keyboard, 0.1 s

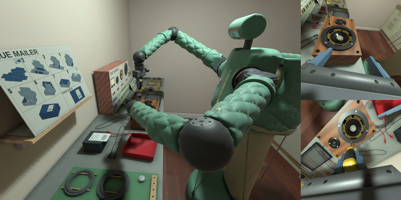R -80 333 1056, 0 100 1, -52 1 -85, 29. L -22 459 861, 29 53 80, 94 0 -35, 110. Base. Camera 1443, 0 40 92, 100 -1 0

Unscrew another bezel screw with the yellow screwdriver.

R> e12 x10
